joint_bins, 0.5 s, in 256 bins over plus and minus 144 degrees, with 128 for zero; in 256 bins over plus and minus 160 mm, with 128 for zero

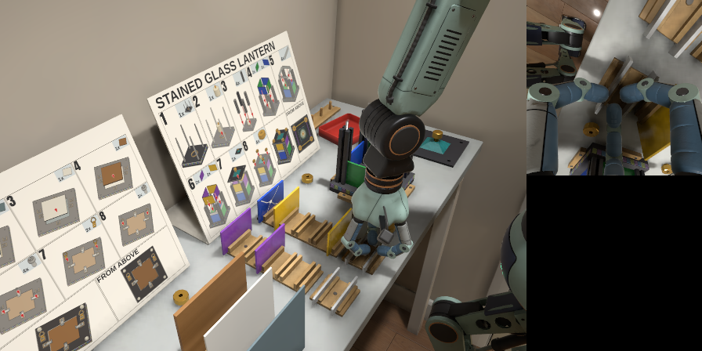R joints -30 18 134 -15 19 54, 266 175 809, 0 0 -100, 99 -17 0, 15, tips 0 -16 132, 13 8 133, -14 8 132. Torso joints 216. Base. Camera 158 774 1396, 39 -71 -58, -89 -46 -3

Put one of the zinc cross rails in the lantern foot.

128 130 128 126 126 129 27 128 130 128 127 127 128 130 127 128 128 128 128 128
